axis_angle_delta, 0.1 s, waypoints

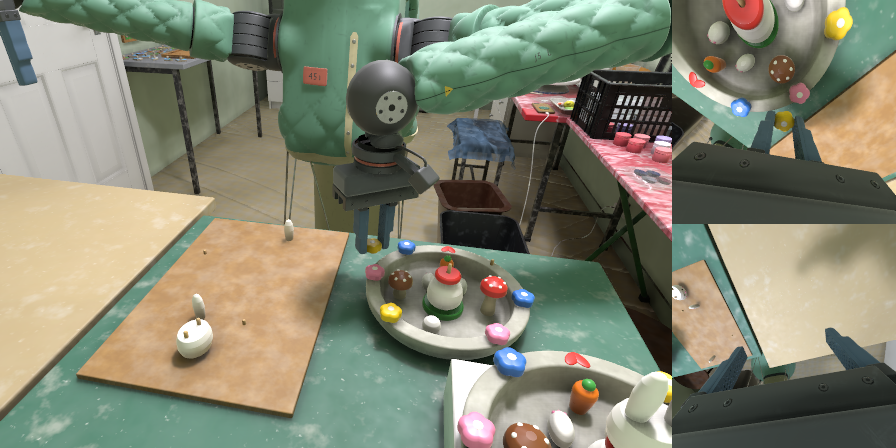R 754 -302 296, 0 0 -100, 0 -100 0, 110. L 673 200 70, 0 0 -100, 60 -80 0, 26. Camera 1185 274 406, -83 -21 -51, -25 97 1

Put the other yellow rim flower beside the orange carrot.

right position: 0.0 0.0 0.0; rotation: -0.84 -0.54 0.01 0.1
left position: -0.6 3.0 0.1; rotation: 0.09 0.04 0.99 2.7; gripper: 1.8
